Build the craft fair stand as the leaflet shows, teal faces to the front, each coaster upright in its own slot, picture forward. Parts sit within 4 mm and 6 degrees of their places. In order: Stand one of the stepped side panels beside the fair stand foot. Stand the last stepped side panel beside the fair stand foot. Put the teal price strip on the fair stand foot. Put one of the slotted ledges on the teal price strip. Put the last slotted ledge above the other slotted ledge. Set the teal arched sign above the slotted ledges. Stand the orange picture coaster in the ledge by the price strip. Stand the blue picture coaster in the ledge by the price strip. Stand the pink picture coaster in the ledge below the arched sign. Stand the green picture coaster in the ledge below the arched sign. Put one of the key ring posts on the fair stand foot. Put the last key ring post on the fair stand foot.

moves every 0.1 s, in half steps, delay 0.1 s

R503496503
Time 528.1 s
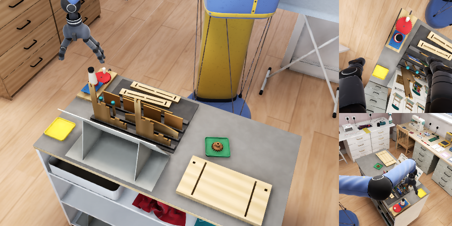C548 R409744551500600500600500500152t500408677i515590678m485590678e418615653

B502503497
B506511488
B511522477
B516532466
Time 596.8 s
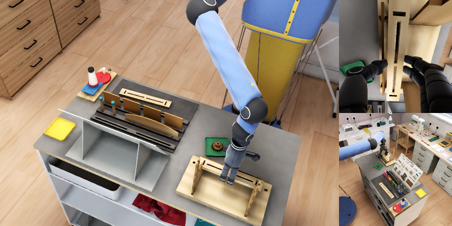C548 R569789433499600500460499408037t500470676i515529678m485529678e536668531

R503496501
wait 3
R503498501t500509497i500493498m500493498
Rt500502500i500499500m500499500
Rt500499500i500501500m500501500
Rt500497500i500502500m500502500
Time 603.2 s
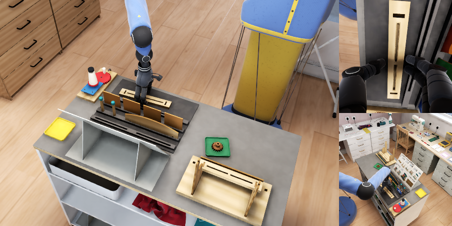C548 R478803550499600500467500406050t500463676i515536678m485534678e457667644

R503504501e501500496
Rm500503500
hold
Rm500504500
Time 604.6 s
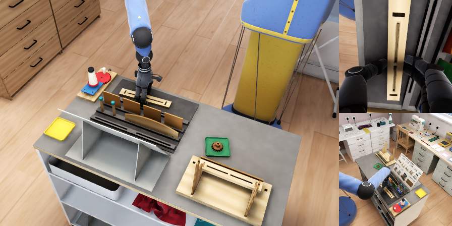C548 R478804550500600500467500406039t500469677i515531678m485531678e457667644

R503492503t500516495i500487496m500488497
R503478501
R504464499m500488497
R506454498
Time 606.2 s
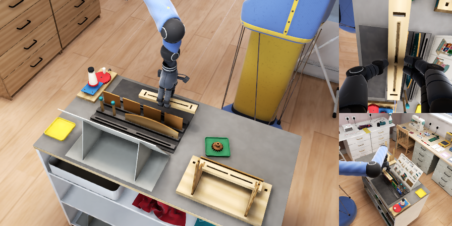C548 R509770510499600500463499407037t500471676i515530678m485530678e469650605

R559478414498502501500e540496414
R558480412e550478411
R556480413498502501500e558464411
R558478411e557478415
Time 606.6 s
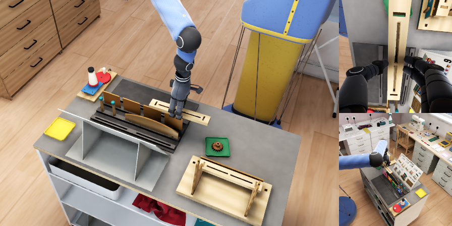C548 R523766488499600499462499408037t500471676i515530678m485530678e480644585

R556476413e556492419
R555472414498502501500e556496426
R555470414e559500427
R555474414e565502425
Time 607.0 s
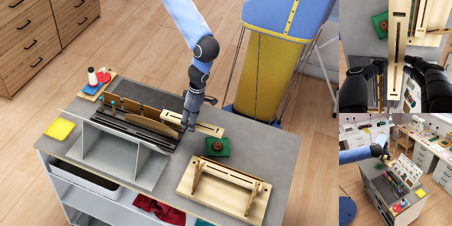C548 R534761471499600499461499408037t500471676i515530678m485530678e493642567

R556478411e569502426
R555486409498502501500e573508427
R553494410e581514424
R553502410e587520424
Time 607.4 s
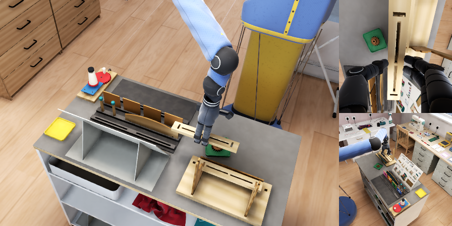C548 R546759451500600500460499408037t500471676i515530678m485530678e510643551

R553506410e590526427
R551510410496500501500e597530428
R548516414
R544518421
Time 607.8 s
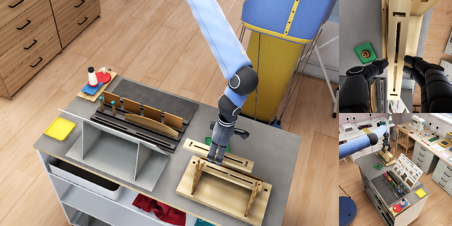C548 R557762431500600499460499409037t500471676i515530678m485530678e531648536

R536518436
R527518454
R517514474
R508514487
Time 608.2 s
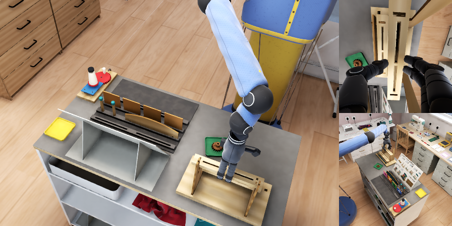C548 R563767420500600499460499408037t500471676i515530678m485530678e546655528

R503508495
hold
hold
hold
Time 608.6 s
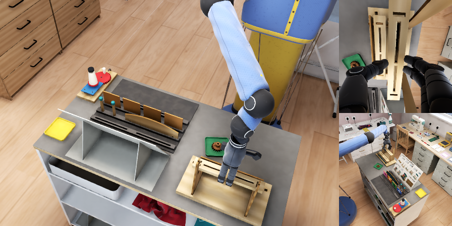C548 R563768419499600498460498408037t500471676i515530678m485530678e547656527

hold
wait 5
R504498505
hold
hold
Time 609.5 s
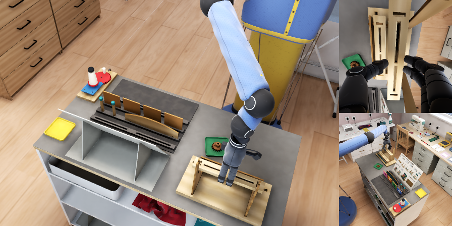C548 R563768419499600498460498409037t500471676i515530678m485530678e547656527

hold
R503500501503500501500
R504504501505500503500
R506504500
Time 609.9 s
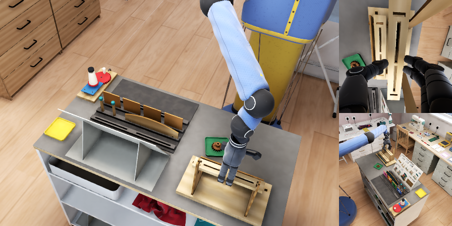C548 R563769419499600499460499408037t500471676i515530678m485530678e550657526

R504504501
R501506504
R501506504
R503506503
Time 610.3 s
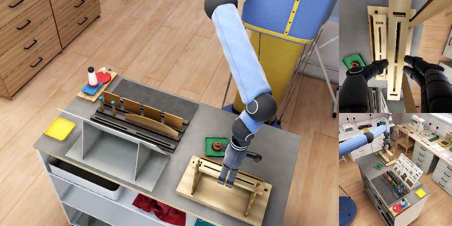C548 R563770419498600500460500408037t500471676i515530678m485530678e550658526

R504506501
R504508501
R503508503
R503506503
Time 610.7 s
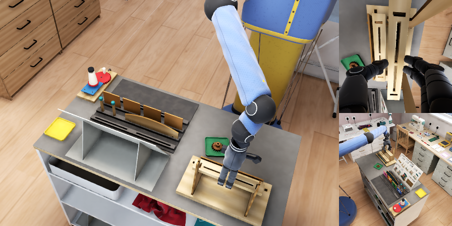C548 R563773419498600500460500408037t500471676i515530678m485530678e551660525

R501504504
R503504503i500489497m500487496
R503500503
hold
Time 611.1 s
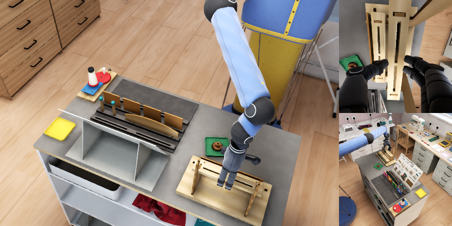C548 R563774419498600500460499408037t500471676i515530678m485530678e551661525

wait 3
Rt500507498i500494499m500494498
Rt500501500i500499500m500499500
Rt500498500i500501500m500501500
Rt500497500i500503500m500503500
Rt500496500i500504500m500504500
Rt500495500i500504500m500504500
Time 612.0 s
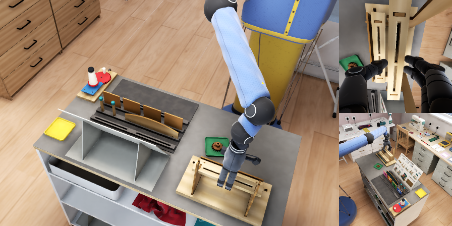C548 R563774419498600500460499408043t500468677i515533678m485533678e551661525

Rm500502500
Rt500497500i500501500
R502488506
R497472511
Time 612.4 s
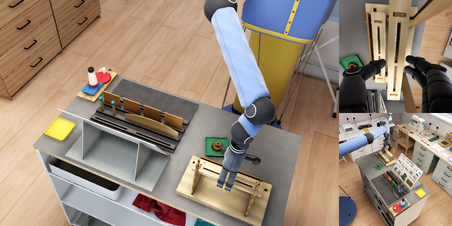C548 R563773419498600500460499408050t500463677i515536678m485535678e550660526

R488460529e473470513
R473456555
R461460575t500508500i500491500m500492500
R454472588t500512500i500488500m500488500
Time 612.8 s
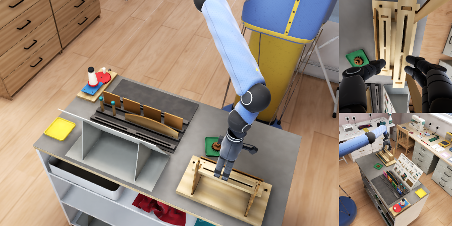C548 R557765429497600499460498408048t500464677i515534678m485534678e534650534

R450484589t500512500i500487500m500488500e404478562
R445490586t500511500i500489500m500488500e411482564
R442496581501500497500t500504499i500496499m500497499e417492562
R434500577t500503500i500497500m500498500e421498563
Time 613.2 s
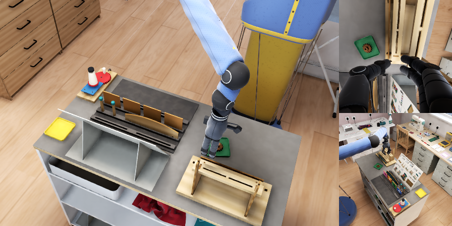C548 R545763448498600498460498408020t500478676i515521678m485520678e513645549

R429506575500500500500t500503499i500497499m500498499e429502560
R426508572t500508498i500493498m500494499e433506561
R426508572t500501500i500499500m500499500e438506562
R425506570t500504499i500496499m500497499e440508563
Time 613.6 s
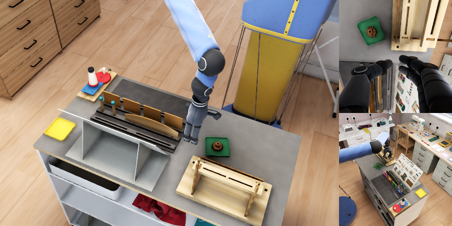C548 R526765465498600498460497408012t500482675i515517677m485518677e496644564

R427506569500500500500t500497501i500502501m500501501e441508567
R428506571t500501500i500499500m500499500e446504567
R430510572t500498501i500502501m500501501e450504568
R430516570500500500500
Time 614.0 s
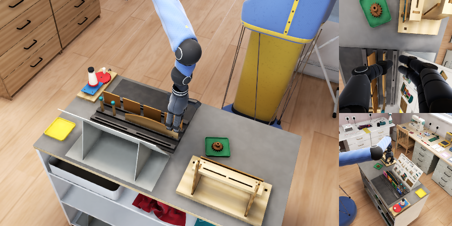C548 R511767479498600497460497408013t500482676i515517677m485518677e483644580

R432524570
R434528569e458520566
R438534563500500500500e464518559
R445536557
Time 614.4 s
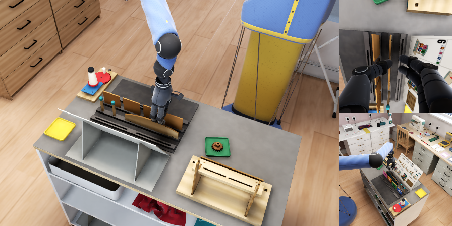C548 R494775495498600497460496408015t500481676i515518678m485518678e474648595

R458534547
R472528532
R485520517
R494516508
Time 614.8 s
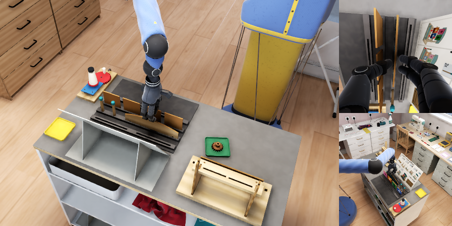C548 R488781500499600497460497408015t500481676i515518678m485518678e470652601

R499510504
hold
hold
hold
hold
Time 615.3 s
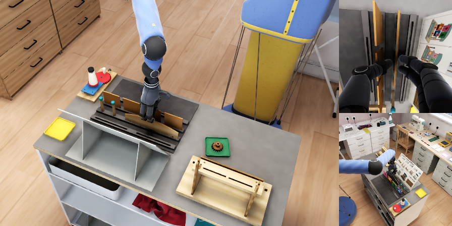C548 R488783501498600497460497408015t500481676i515518678m485518678e469653602

hold
hold
hold
R504496499
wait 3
R504510499
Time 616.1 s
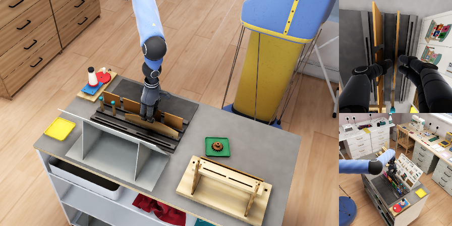C548 R488782500498600497460497408015t500481676i515518678m485518678e470653601

R503522497498500501500
R504526499e501518491
R503520501e502510493
R503516501
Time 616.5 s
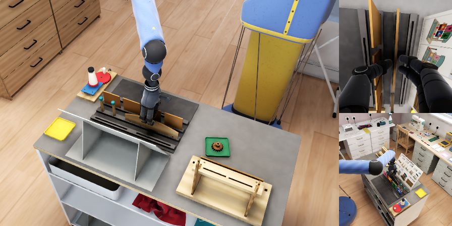C548 R488788500498600497460496408015t500481676i515518678m485518678e470655600

R503510501
hold
hold
Rt500503500i500496500m500496500
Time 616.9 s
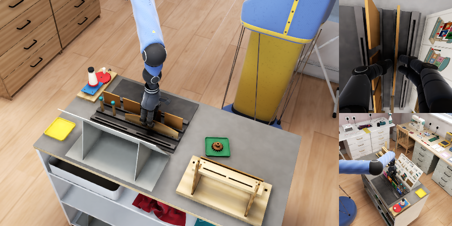C548 R488790500498600496460496408015t500481676i515518678m485518678e470656600

Rt500504500i500495500
Ri500495500m500495500
Rt500504500i500495500m500495500
Rt500504500i500495500m500495500
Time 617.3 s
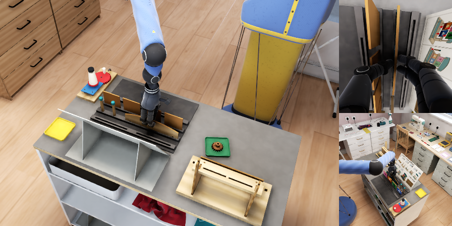C548 R488790500498600496460496408006t500485676i515513678m485514678e470656600

Rt500504500i500495500m500495500
Rt500501500i500499500m500499500
R503498501t500507497i500494497m500495498
Rt500515492i500488494m500489494
Rt500521489i500484492m500484492
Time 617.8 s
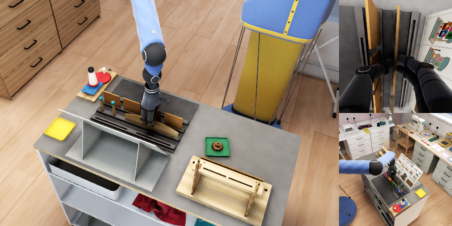C548 R488790500498600496460496408001t500487676i515511678m485511678e470656600

R503494501m500485493
R503482501i500484493
R504468501t500519491
R504458501
